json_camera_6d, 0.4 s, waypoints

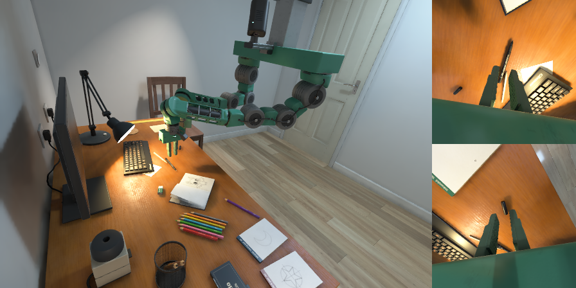R -201 -24 1151, -12 87 47, 99 7 13, 23. L -212 57 988, -9 89 45, -78 22 -58, 21. Base. Camera 597, 11 -88 -47
{"right": {"position": [-0.201, -0.024, 1.151], "rotation": [-0.080, -0.485, 0.871, 0.990, 0.066, 0.127], "gripper": 0.023}, "left": {"position": [-0.212, 0.057, 0.988], "rotation": [0.616, 0.403, -0.677, -0.783, 0.218, -0.582], "gripper": 0.021}, "base": [0.000, 0.000, 0.000]}

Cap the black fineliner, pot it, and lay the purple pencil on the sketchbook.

{"right": {"position": [-0.208, 0.021, 1.173], "rotation": [-0.077, -0.483, 0.873, 0.991, 0.062, 0.122], "gripper": 0.023}, "left": {"position": [-0.228, 0.103, 1.015], "rotation": [0.595, 0.439, -0.673, -0.796, 0.206, -0.569], "gripper": 0.021}, "base": [0.000, 0.000, 0.000]}
